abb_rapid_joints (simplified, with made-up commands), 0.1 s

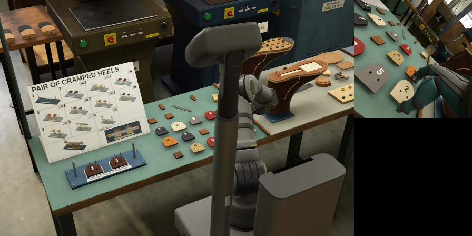R joints 16 42 -35 97 80 43 -97, 481 -288 36, 0 0 -100, 100 -5 0, 65, tips 13 0 105, 18 78 105, 3 78 105. Torso joints 523. Base. Camera -726 586 1133, 74 -34 -59, -43 -90 -2
MoveAbsJ [16.2,42.4,-34.5,96.6,80.4,42.5,-96.6], v10, fine, tool0;
g_MoveTo 65.1;
Set_thumb [12.9,0.4,104.7];
Set_index [17.9,77.7,105.2];
Set_middle [3.4,78.5,105.1];
Set_torso [523.0];
Set_base [0.0,0.0,0.0];

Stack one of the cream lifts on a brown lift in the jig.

MoveAbsJ [17.2,44.5,-33.1,96.3,82.5,41.6,-98.9], v100, fine, tool0;
g_MoveTo 63.7;
Set_thumb [12.8,1.1,104.5];
Set_index [17.9,77.2,105.0];
Set_middle [3.4,77.8,105.1];
Set_base [0.0,-0.1,0.0];
